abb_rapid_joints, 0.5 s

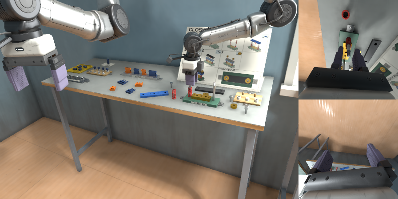R joints 29 -10 16 88 -18 -113 -17, 547 -257 1118, 0 0 -100, 0 -100 0, 94. L joints -6 31 -84 110 -2 -78 -25, 31 86 896, -1 -1 -100, -94 34 0, 28. Torso joints 644. Base. Camera 968 80 1304, -87 -18 -47, -16 98 -8
T_ROB_R: MoveAbsJ [29.0,-10.5,16.4,87.7,-18.3,-112.8,-17.0], vmax, fine, tool0;
T_ROB_R: g_MoveTo 94.0;
T_ROB_L: MoveAbsJ [-5.8,30.9,-84.0,109.6,-2.4,-77.6,-24.8], vmax, fine, tool0;
T_ROB_L: g_MoveTo 28.1;
Set_torso [643.7];
Set_base [0.0,0.0,0.0];

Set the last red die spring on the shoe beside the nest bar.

T_ROB_L: MoveAbsJ [-6.5,27.1,-84.5,112.9,-3.8,-84.6,-24.8], vmax, fine, tool0;
T_ROB_L: g_MoveTo 40.4;
Set_base [0.1,0.0,0.0];
